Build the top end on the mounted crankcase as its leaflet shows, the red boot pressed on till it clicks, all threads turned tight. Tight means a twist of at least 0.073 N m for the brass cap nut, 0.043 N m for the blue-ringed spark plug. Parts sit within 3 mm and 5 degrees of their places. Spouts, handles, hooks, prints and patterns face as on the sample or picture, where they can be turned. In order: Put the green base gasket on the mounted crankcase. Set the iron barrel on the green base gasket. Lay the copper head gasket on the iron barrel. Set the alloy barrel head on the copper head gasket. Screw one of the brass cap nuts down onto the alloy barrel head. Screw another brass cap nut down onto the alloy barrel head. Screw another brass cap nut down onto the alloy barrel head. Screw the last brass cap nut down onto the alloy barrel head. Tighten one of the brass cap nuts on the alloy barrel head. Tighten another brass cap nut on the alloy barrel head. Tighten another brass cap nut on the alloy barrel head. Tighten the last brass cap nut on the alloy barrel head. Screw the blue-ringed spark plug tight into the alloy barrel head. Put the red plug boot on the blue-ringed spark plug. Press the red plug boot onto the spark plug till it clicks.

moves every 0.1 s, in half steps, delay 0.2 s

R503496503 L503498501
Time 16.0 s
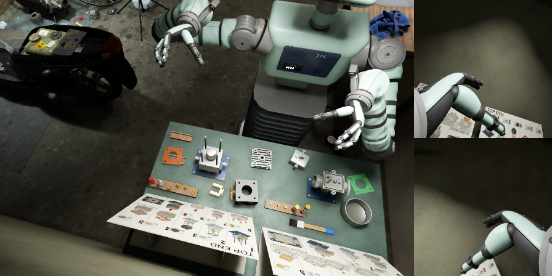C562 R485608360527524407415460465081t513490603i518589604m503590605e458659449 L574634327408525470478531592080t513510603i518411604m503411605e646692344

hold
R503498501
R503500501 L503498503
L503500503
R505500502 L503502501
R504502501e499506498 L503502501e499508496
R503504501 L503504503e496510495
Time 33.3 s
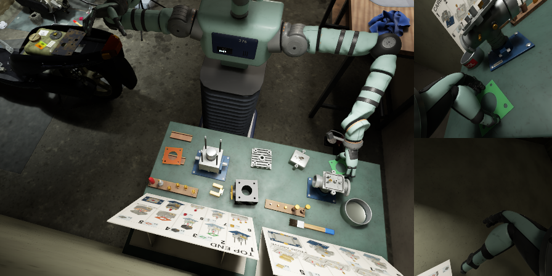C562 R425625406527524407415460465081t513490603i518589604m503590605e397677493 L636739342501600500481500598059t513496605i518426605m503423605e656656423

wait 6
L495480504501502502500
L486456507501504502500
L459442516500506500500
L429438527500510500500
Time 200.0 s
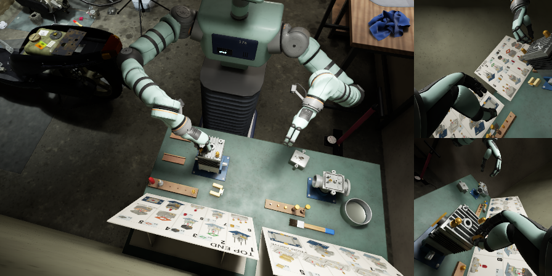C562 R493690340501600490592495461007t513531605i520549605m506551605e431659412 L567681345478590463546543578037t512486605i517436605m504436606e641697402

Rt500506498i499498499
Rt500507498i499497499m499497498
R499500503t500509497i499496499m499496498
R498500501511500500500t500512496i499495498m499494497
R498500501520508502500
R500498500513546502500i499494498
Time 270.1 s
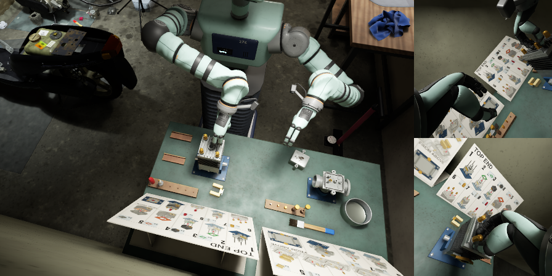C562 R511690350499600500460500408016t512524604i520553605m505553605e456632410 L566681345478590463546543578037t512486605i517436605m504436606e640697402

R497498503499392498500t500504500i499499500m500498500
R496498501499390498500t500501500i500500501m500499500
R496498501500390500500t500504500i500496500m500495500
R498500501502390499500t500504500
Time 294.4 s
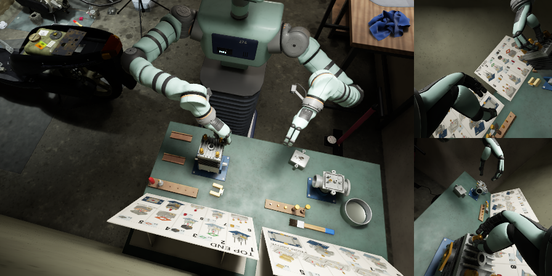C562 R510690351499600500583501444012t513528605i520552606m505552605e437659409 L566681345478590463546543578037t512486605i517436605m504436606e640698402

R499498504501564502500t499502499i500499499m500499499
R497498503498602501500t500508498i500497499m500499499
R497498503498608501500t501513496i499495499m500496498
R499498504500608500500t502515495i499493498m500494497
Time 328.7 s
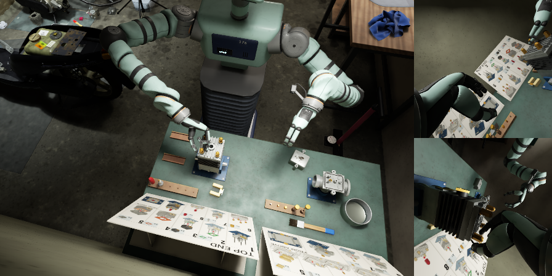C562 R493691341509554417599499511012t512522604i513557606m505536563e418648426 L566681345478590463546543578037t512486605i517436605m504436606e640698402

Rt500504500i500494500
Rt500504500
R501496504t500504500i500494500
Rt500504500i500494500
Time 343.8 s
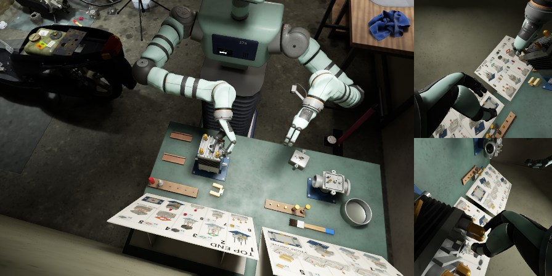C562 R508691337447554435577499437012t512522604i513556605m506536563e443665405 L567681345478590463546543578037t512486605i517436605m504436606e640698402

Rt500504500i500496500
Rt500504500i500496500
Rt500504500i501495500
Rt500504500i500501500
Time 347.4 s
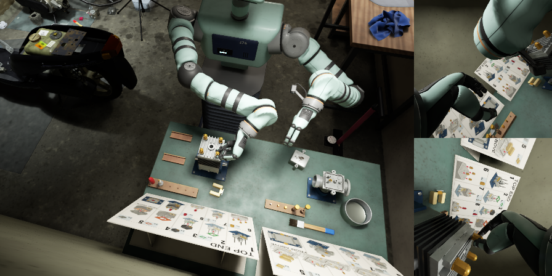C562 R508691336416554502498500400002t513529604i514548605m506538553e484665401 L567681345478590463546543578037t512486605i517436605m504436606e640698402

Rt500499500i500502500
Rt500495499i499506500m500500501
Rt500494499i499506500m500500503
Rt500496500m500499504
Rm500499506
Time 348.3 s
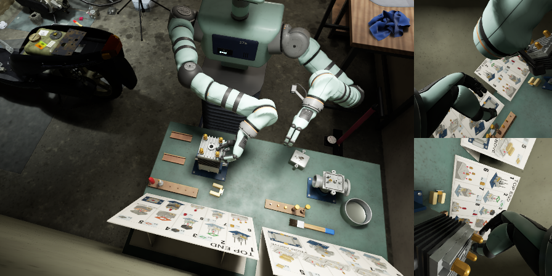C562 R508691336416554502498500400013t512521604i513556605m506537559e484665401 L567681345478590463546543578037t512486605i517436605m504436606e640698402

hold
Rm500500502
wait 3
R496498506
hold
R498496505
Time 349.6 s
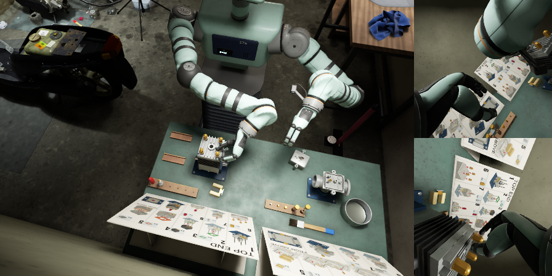C562 R508691337416554500500499400013t512522604i513557605m505537562e482665400 L567681345478590463546543578037t512486605i517436605m504436606e640698402

R494496508500464500500
R496496508502464499500
R499498509500464500500
R496498508500464500500
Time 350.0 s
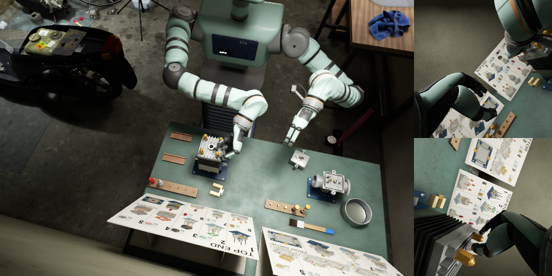C562 R508691337419554477526499404013t512522604i513557605m505537562e469665400 L566681345478590463546543578037t512486605i517436605m504436606e640698402

R494496506500464500500
R496496508500464500500
R496498508500464500500
R496498506500464500500e448496516
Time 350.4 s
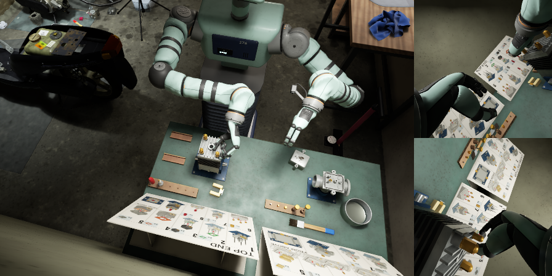C562 R508691337428554456552499415013t512522604i513557605m505537562e457665401 L567681345477590463546543578037t512486605i517436605m504436606e640698402

R494496506502464499500
R494496506502464499500
R494498506500464500500
R496498506499464498500
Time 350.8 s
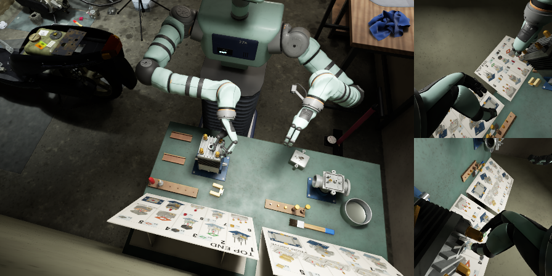C562 R508691338443554438574500433013t512522604i513557605m505537562e446664404 L567681345478590463546543578037t512486605i517436605m504436606e640698402

R495496504499472498500
R497496503
hold
R499498503500500500500
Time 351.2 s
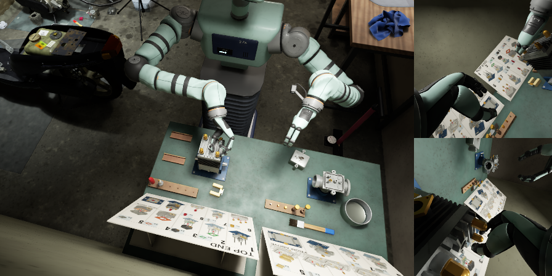C562 R508691338461554425588499453013t512522604i513557605m505537562e436665409 L566681345478590463546543578037t512486605i517436605m504436606e640698402

hold
hold
hold
hold
R500498500
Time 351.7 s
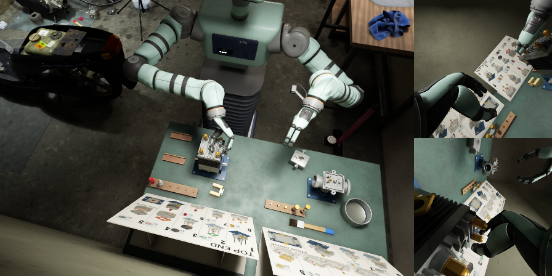C562 R508691338462554425589499454013t512522604i513557605m505537562e436665409 L567681345478590463546543578037t512486605i517436605m504436606e640698402

hold
hold
hold
R497496503502498499500
R497496503503498501500t501502500i500499500
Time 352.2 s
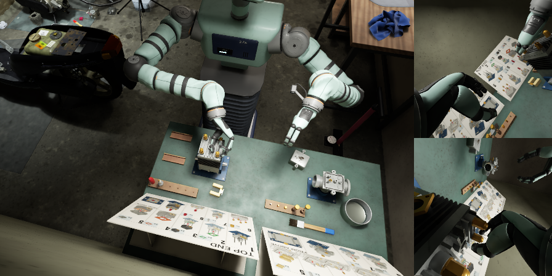C562 R508691338462554425589499454013t512522604i513557605m505537562e436665409 L567681345478590463546543578037t512486605i517436605m504436606e640698402

Rt501504500i500497500
hold
Rt500504500i500497500
Rt500503500i500496500
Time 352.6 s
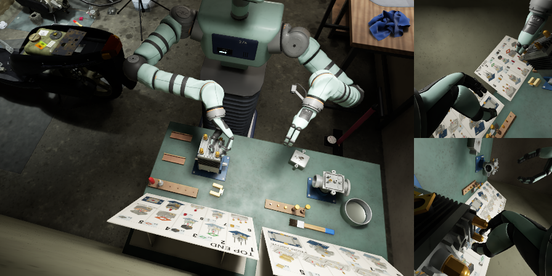C562 R508691338462554425589500455011t513523604i513556605m505537562e436664409 L567681345478590463546543578037t512486605i517436605m504436606e640698402

Rt500503500
Rt500503500i500496500
Rt500503500i500499500
Rt500503500i500501500
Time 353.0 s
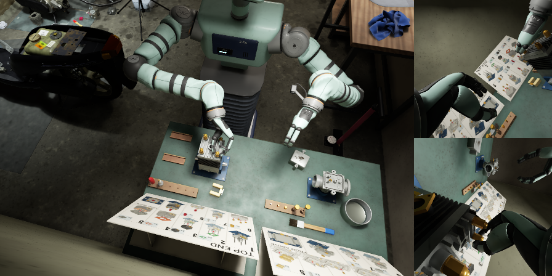C562 R508691338462554425589500455005t513527604i513552605m505537562e436664409 L567681345478590463546543578037t512486605i517436605m504436606e640698402

Rt499500500i500499500
Rt501514495i503484494m500500499
Rt504528486i506470485m500500497
Rt506536477i509464475
Ri508465476m500500497
Rm500500497
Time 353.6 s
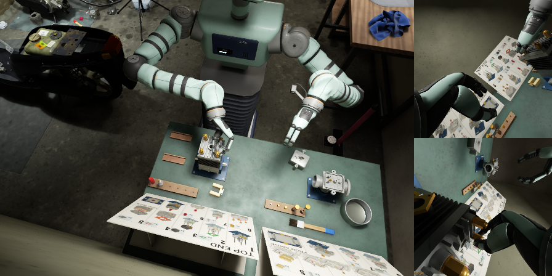C562 R508691338462554425589500455000t513531604i513549605m505537561e436664409 L567681345478590463546543578037t512486605i517436605m504436606e640698402

Rt505535478i508465476
Rm500500497
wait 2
R501498502500516500500m500500498
R501498502500530500500
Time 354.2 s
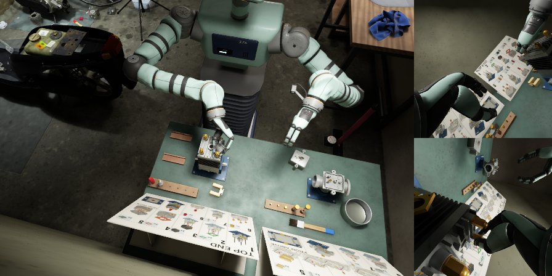C562 R508691338462554425589500455000t513532604i513549605m506537556e436664409 L567681345478590463546543578037t512486605i517436605m504436606e640698402

R503496501500534500500
R503496501500534500500t506535478m500501498
R503496501500536500500
R502496499500536500500e553494482
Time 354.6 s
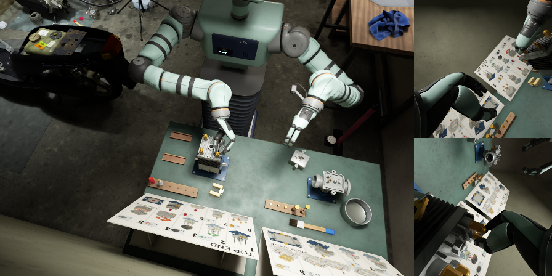C562 R508691338450555433580500440000t513531604i514549605m506537554e442664406 L567681345478590463546543578037t512486605i517436605m504436606e640698402

R500496500498534501500
R500496500498534501500
R500496500500536500500
R500496500500536500500
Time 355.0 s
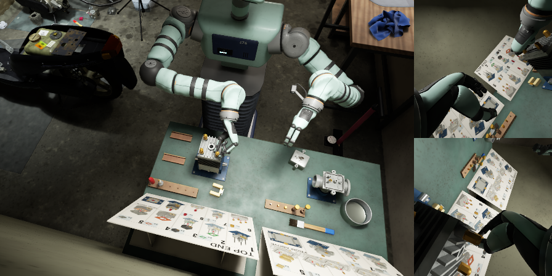C562 R508691337434554448562500421000t512531604i514549605m506538553e452663402 L567682345478590463546543578037t512486605i517436605m504436606e640698402

R500496500501534502500
R500496500501534502500
R500496500500536500500
R498496501500534500500t508536477i507466478
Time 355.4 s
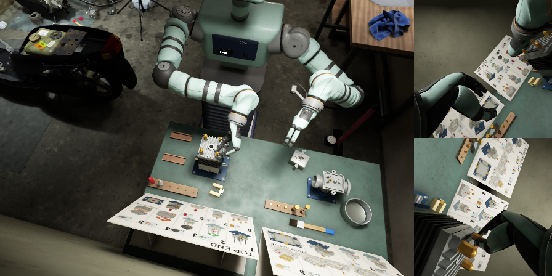C562 R508691337424554465542500409000t512531604i514548604m506538553e464664400 L567681345478590463546543578037t512486605i517436605m504436606e640698402

R497496503498520501500
hold
R496496506500502500500
Rt509538476i507467478
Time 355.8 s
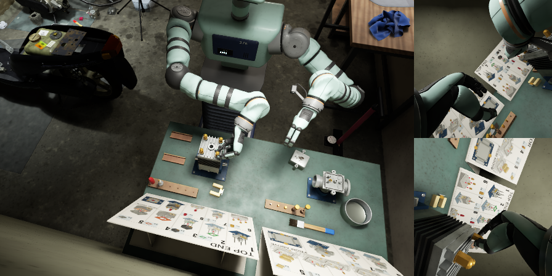C562 R508691337417554485518500402000t511530604i514548604m506538553e473664400 L567682345478590463546543578037t512486605i517436605m504436606e640697402

hold
R498496505500500500500
hold
hold
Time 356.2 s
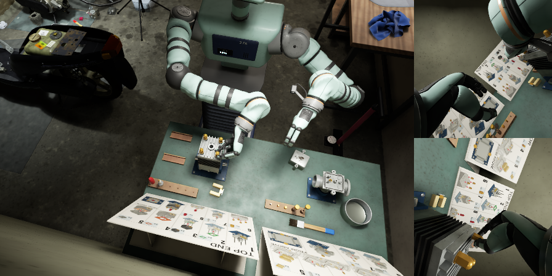C562 R508691337417554485518500402000t512530604i514548604m506538553e474664400 L567681345478590463546543578037t512486605i517436605m504436606e640697402

hold
R498496505500500500500
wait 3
Rt510538476i507469480
Rt505520492i503483493
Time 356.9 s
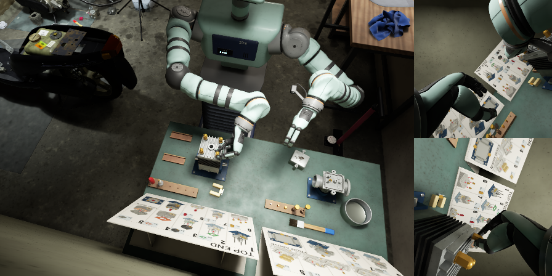C562 R508691337417554484518499402000t512530604i514548604m506538553e473665400 L567681345478590463546543578037t512486605i517436605m504436606e640697402

Rt499500500i500499500
Rt500499500i501501500
Rt500499500i501501500
Rt500498500i500502500
Rt501497500i500503500
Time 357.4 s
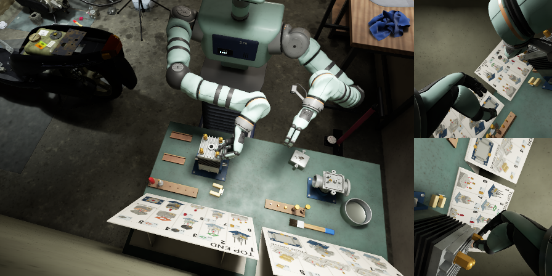C562 R508691337417554485518500402004t511528605i514550605m506538553e474664400 L567681345478590463546543578037t512486605i517436605m504436606e640697402

Rt501493500i499507500m500499504
Rt501495500i499508500m500500505
Ri499505501m500500505
Ri499500501m500500505
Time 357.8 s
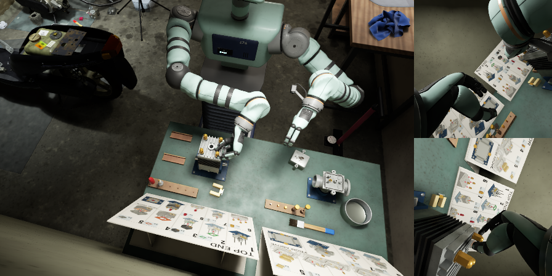C562 R508691337417554485518500402011t512523605i514555605m506537555e474664400 L566681345478590463546543578037t512486605i517436605m504436606e640698402

hold
Ri500498500m500499503
Rm500499502
hold
hold
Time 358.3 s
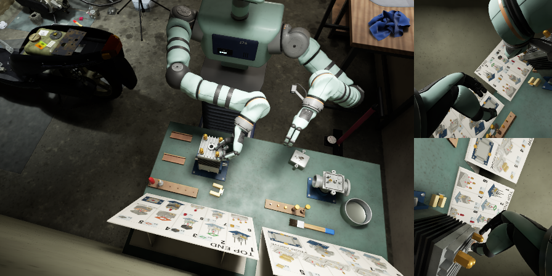C562 R508691337417554485518500402013t512521604i513557606m506536561e474665400 L567681345478590463546543578037t512486605i517436605m504436606e640698402

R498496505500490500500
R496498508500476500500
R494498508500468500500
R494496506500466500500
R496496506502464499500
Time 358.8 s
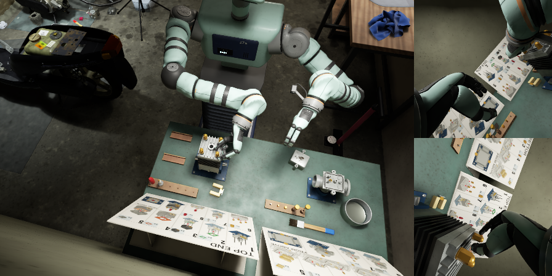C562 R508691337420554475530500405013t512521604i513556606m506536562e470665400 L567681345478590463546543578037t512486605i517436605m504436606e640698402

R496498508502464499500
R496496508500464500500
R496496506500464500500
R496498506500466500500
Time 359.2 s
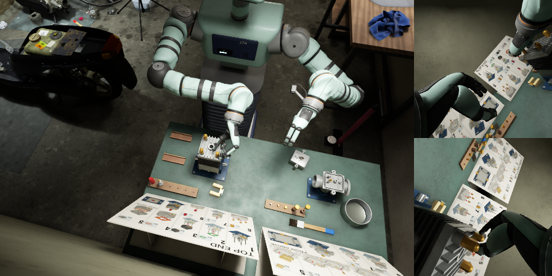C562 R508691337429554454555500416013t512521604i513556606m506536562e458665401 L567681345478590463546543578037t512486605i517436605m504436606e640698402

R494496506500466500500
R493496505500464500500
R493498505500464500500
R496498506499464498500e454498520
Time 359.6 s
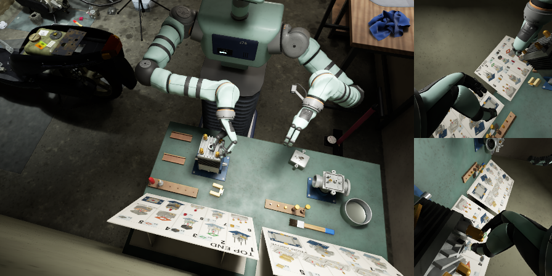C562 R508691338444554437575501434013t512521604i513556606m506536562e446665404 L567681345478590463546543578037t512486605i517436605m504436606e640698402

R496498506499464498500
R495496504502464499500
R495496504502464499500
R493496505500464500500
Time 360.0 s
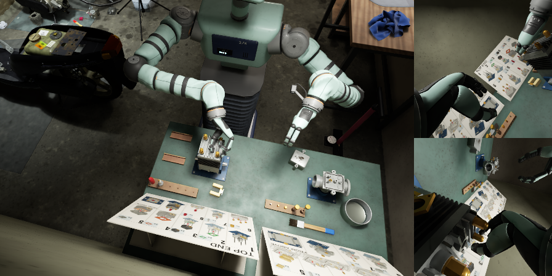C562 R507692338464554424590500457013t512521604i513556606m506536562e436665408 L567681345478590463546543578037t512486605i517436605m504436606e640698402

R493498505500464500500
R495498504500464500500
R495498504500464500500
R496496501499474498500
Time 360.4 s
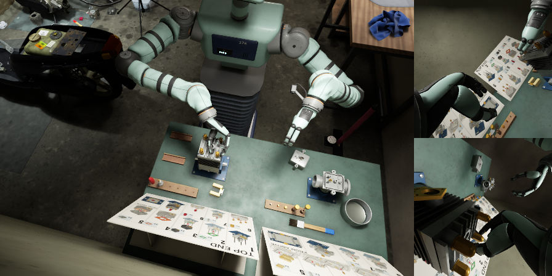C562 R507692338485554417599501483013t512521604i513556606m506536562e428664413 L567681345478590463546543578037t512486605i517436605m504436606e640698402

R496494501499488498500
hold
hold
hold
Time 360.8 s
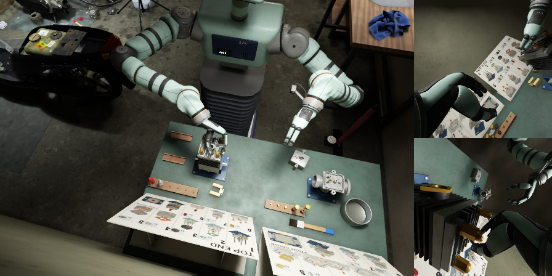C562 R507691338499554416600500499013t512521604i513556606m506536562e425660416 L566681345478590463546543578037t512486605i517436605m504436606e640698402

hold
hold
R501498504
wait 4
Rt501503500i500496500
Rt500505500i500494500
R501496502t500505500i500494500
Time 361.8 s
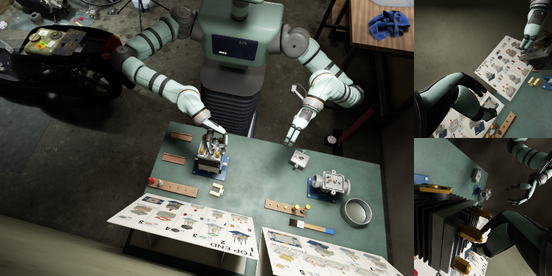C562 R507691338499554416600500499013t512521604i513556606m506536562e425660416 L566681345478590463546543578037t512486605i517436605m504436606e640698402

Rt500505500i501494500
R499498503t500504500i501494500
Rt500504500i500496500
Rt501506498i501491497
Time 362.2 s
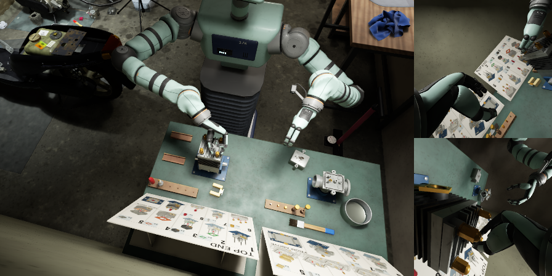C562 R507691338499554416600500499005t513527605i513551606m506536562e425660416 L567681345478590463546543578037t512486605i517436605m504436606e640698402

Rt503521491i505476488m500500498
Rt505534481i508465477m500500497
Rt506537477i509462473
Rt506537477m500500497
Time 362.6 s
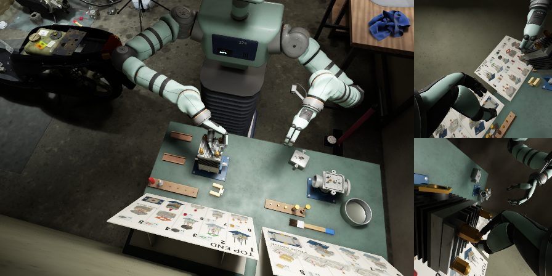C562 R508691338499554416600500499000t513529604i513548606m506536561e425660416 L567681345478590463546543578037t512486605i517436605m504436606e640698402

Rm500500497
Ri509462473
Rm500500497
hold
R499498504500502500500
R501498504500514500500m500500498
R503498503500526500500
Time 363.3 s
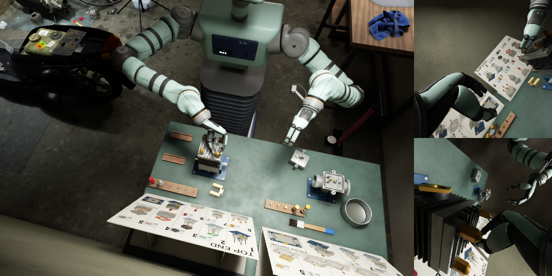C562 R507691338499554416600500499000t513530604i513548606m506537555e425660416 L567681345478590463546543578037t512486605i517436605m504436606e640698402

R503498503500532500500
R503496503500534500500m500501499
R503496501500534500500
R503496501500534500500
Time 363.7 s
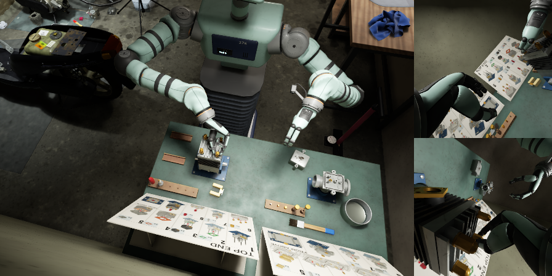C562 R508691338485554417598500483000t512530604i513548606m506537554e428664414 L567681345478590463546543578037t512486605i517436605m504436606e640698402

R503496501498534501500
R501496502498534501500
R501496502500534500500
R501496502498532501500
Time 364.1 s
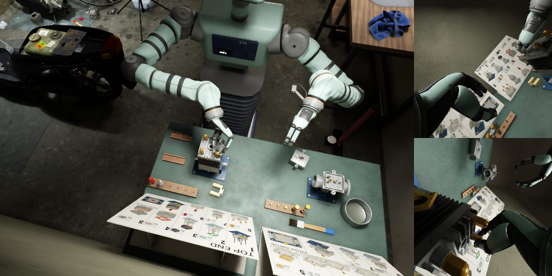C562 R508691338466554423591500459001t511529604i514547605m506538553e434665409 L567681345478590463546543578037t512486605i517436605m504436606e640698402

R499496503498522501500
Ri508464474
R496494506501502502500t510539476i508465475
hold
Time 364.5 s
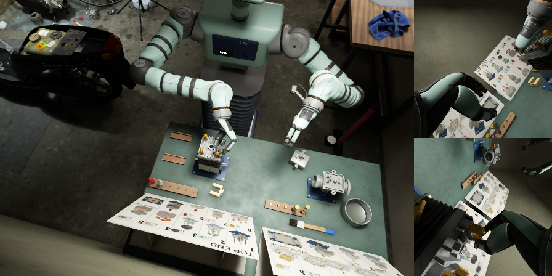C562 R508692337452554431582499442002t510528604i514546605m506538553e441666406 L567682345478590463546543578037t512486605i517436605m504436606e640698402

hold
R498498501500500500500t504533479i508464474
hold
R496498499
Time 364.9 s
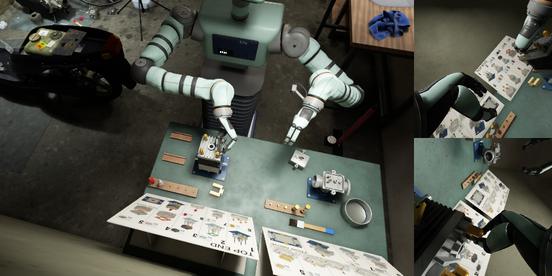C562 R509691338450554432580500441000t515533603i514546605m506538553e442666406 L567681345478590463546543578037t512486605i517436605m504436606e640698402

Rt502528483i507471479
Rt501524487i506475483
Rt500522489i505477485m500500501
Rt499512495i503487493m500499502
Rt497496500i499505499m500499506
Rt497487502i499515502
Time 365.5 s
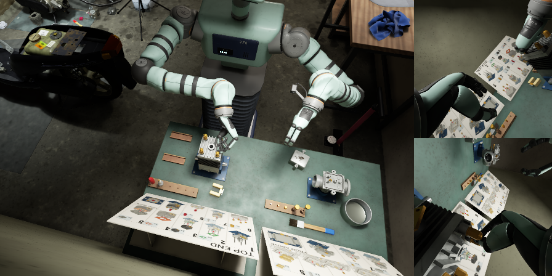C562 R510691339450554432581500441000t516535602i514542604m506538553e442666405 L567681345478590463546543578037t512486605i517436605m504436606e640698402

Rt496485502i498516502
Rt496485502i498516502m499500502
Rt498493501i499505501m499500502
Rt500499500
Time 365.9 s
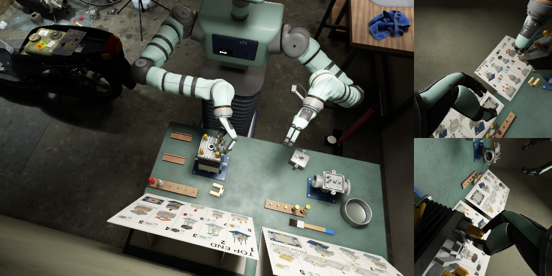C562 R509691338450554432580500440007t514526604i513554605m506537559e442666406 L566681345478590463546543578037t512486605i517436605m504436606e640698402

Rt500502500i500498500m500500502
Rm500500502
hold
hold
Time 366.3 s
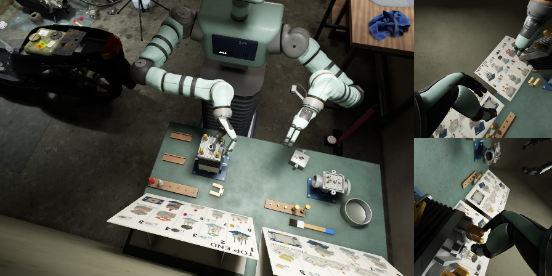C562 R509691338450554432580500441015t512520604i512559606m505536561e442666405 L567681345478590463546543578037t512486605i517436605m504436606e640698402

R494470502500498500500
R493446505500494500500
R488446519500480500500
R478458535500468500500
